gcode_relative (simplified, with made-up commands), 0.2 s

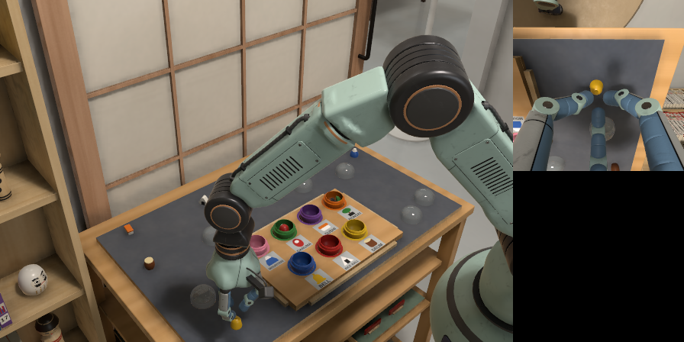R 338 -335 71, 0 0 -100, 87 -49 0, 15, tips 0 -16 146, 13 8 147, -13 8 146. Base. Camera 727 209 861, -51 -63 -58, -78 63 0

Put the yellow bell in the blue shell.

G91 G1 X-1.2 Y0.0 Z-4.9 A0.0 B0.0 C0.0 S14.7
